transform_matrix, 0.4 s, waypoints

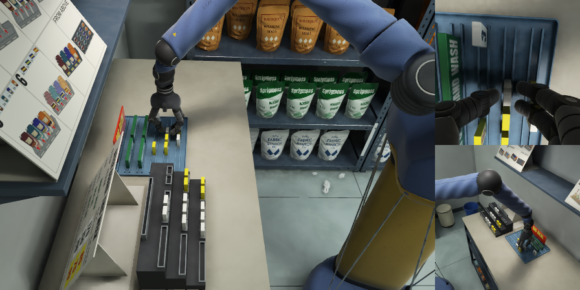R -37 -1001 57, 0 0 -100, -34 94 0, 22, tips 0 -23 177, 15 22 178, -15 22 179. Base. Camera 947 -506 1037, -69 -20 -70, -32 95 5
matrix: -0.941 -0.338 0.000 -0.037 -0.338 0.941 -0.002 -1.001 0.000 -0.002 -1.000 0.057; gripper: 0.022; thumb: 0.000 -0.023 0.177; index: 0.015 0.022 0.178; middle: -0.015 0.022 0.179
base: 0.000 0.000 0.000

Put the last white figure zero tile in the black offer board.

matrix: -0.941 -0.338 0.000 -0.036 -0.338 0.941 -0.002 -1.002 0.000 -0.002 -1.000 0.056; gripper: 0.008; thumb: 0.000 -0.016 0.177; index: 0.015 0.014 0.178; middle: -0.015 0.012 0.179
